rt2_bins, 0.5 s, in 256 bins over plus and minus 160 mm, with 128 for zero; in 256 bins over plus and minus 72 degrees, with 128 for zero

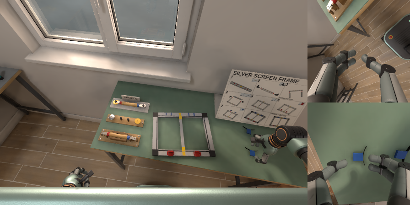R 335 -520 39, 2 0 -100, 98 -20 2, 45, tips 0 -34 133, 12 28 131, -12 29 131. L 204 297 102, 40 12 -91, -70 -61 -38, 12, tips 0 15 146, 12 -14 146, -12 -14 146. Base. Head 0 56. Camera 122 -1 801, 56 0 -83, 0 -100 0

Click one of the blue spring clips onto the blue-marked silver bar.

0 128 124 120 129 130 123 176 128 130 127 128 127 128 128 127 128 128 128 128 128 128 128 230 128 128 128 128 128 128 128 128 128 128 128 128 128 128
